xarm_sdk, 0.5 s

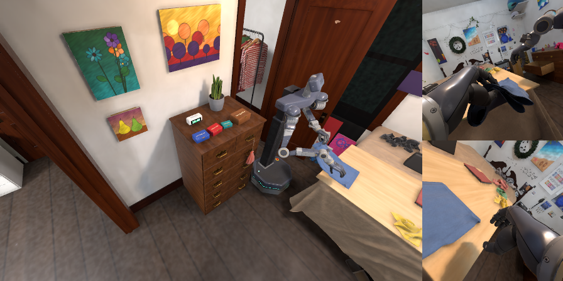R 583 -94 141, 28 12 -95, 87 37 31, 50, tips 15 14 124, 21 79 125, 4 79 125, -12 80 122, -27 82 109. L 317 122 165, 54 -45 -71, -78 4 -62, 0, tips 17 -43 122, 27 -57 126, 3 -58 125, -13 -52 122, -28 -54 109. Base. Camera 693 -1477 1380, -59 41 -69, 57 82 0
right.set_servo_cartesian([583.5, -94.2, 140.6, 162.1, 0.0, 113.2])
right.set_gripper_position(441)
right.move_thumb(15.2, 14.4, 124.2)
right.move_index(21.2, 79.2, 124.9)
right.move_middle(3.8, 79.3, 125.2)
right.move_ring(-12.4, 79.7, 121.6)
right.move_little(-27.1, 81.7, 109.5)
left.set_servo_cartesian([317.3, 122.2, 164.7, -138.9, -19.3, -108.9])
left.set_gripper_position(0)
left.move_thumb(17.1, -43.5, 122.3)
left.move_index(26.9, -57.3, 125.7)
left.move_middle(3.4, -58.1, 124.7)
left.move_ring(-12.7, -52.2, 121.6)
left.move_little(-27.7, -54.3, 108.7)
base.move(0.0, 0.0, 0.0)

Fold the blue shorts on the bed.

right.set_servo_cartesian([584.8, -94.4, 139.4, 162.1, -0.1, 113.2])
left.set_servo_cartesian([315.5, 122.8, 164.5, -139.0, -19.4, -108.9])
left.move_thumb(19.2, -71.7, 106.9)
left.move_index(19.8, -37.2, 116.7)
left.move_middle(4.2, -48.9, 120.5)
left.move_ring(-12.7, -52.0, 121.6)
left.move_little(-27.8, -55.1, 108.7)
base.move(-0.2, 0.0, 0.0)
